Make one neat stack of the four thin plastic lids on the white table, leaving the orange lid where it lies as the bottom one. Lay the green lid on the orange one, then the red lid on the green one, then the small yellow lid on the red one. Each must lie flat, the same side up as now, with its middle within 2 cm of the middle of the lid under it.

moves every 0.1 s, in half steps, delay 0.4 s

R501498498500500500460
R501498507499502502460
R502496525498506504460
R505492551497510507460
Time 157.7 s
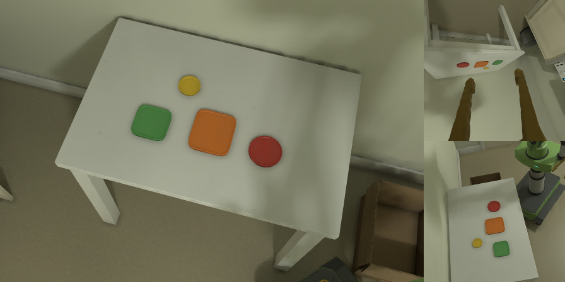C564 R524771281466548581406491466096e629642259

R504490572497514512460
R507488591495518515460
R504488601494522517500
R506486606493524519500
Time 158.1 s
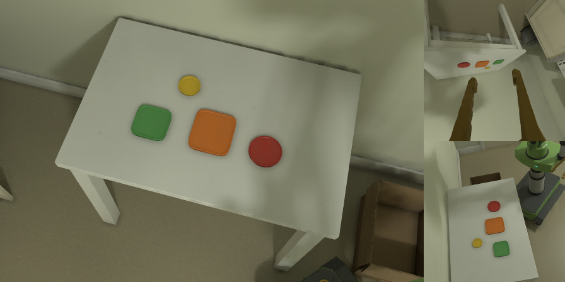C564 R524771285468548581406489469081e630642260

R502486606493524519500
R502486606493522519500
R502488606495522520500
R502488606495524520500
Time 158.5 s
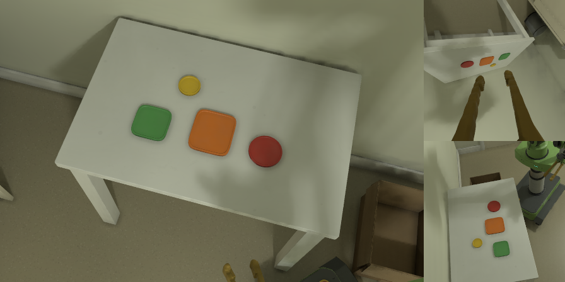C564 R525768305474549583404478483045e636642262

R499490607496524518500
R499492607493524519500
R496494608493526519500
R492496609495526520500
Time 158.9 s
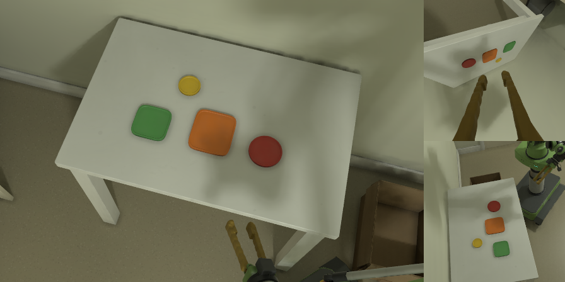C564 R525766329481551584407464501036e638642261

R486502606495526520500
R478508605493526521500
R468514602493528521500
R459520598493528521500
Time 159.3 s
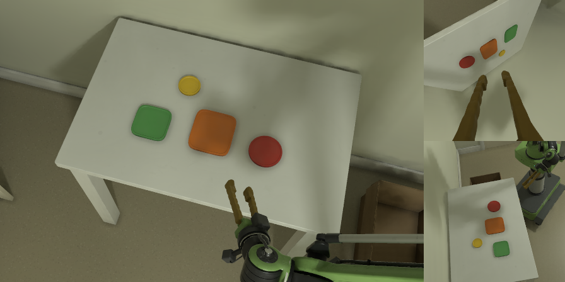C564 R524765352490554583414453520036e632642262

R451528592493526521500
R446534588493526521500
R440540583493526521500
R438546577493526521500
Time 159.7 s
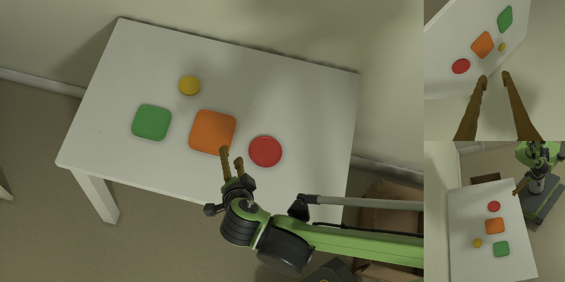C564 R519768375497558581428443539036e618643269

R437550570493526521500
R436552567493526521500
R433554564491526520500
R432556561491524520500
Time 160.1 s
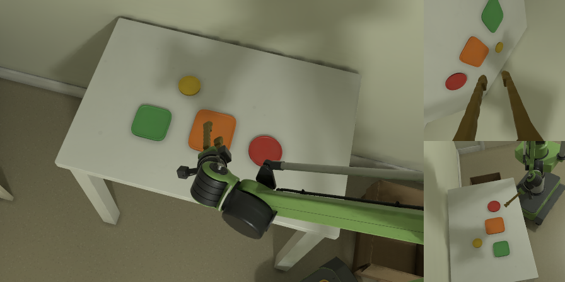C564 R508776394504563578446436555036e600648282

R433558559493524521500
R432558557493524519500
R429560553492524518500
R429562553491522520500
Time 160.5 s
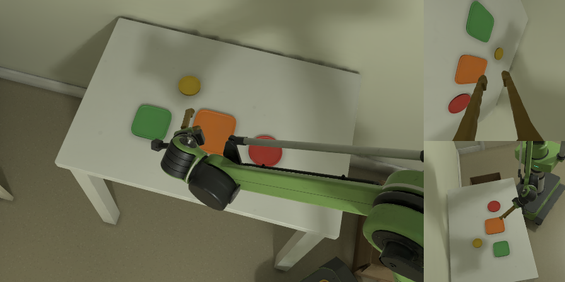C564 R494788408509569572468433567036e582658295

R429562553493522521500
R431558550493522519500
R436554543494520517500
R449542534495516515500
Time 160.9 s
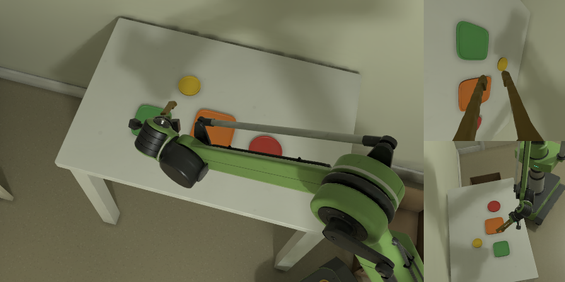C564 R479802421512574566490435575036e567672308

R463528523497510512500
R480514511497506505500
hold
hold
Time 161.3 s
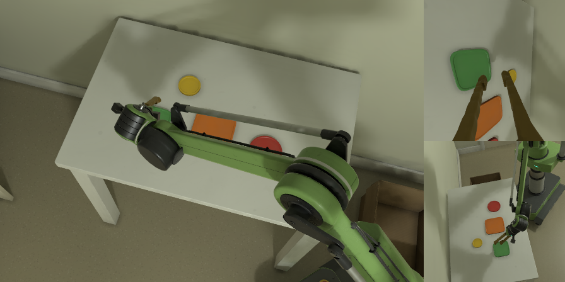C564 R465814431513579560511438578036e555688318

hold
hold
hold
hold
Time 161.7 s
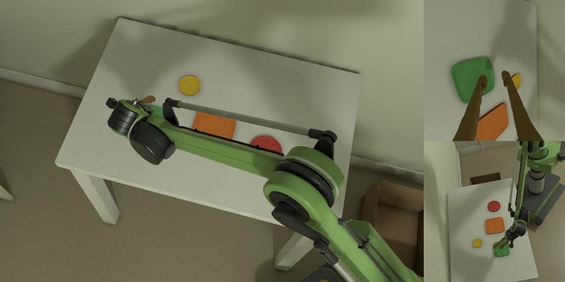C564 R461818434512580558516440579036e551694321

R501494498
hold
hold
hold
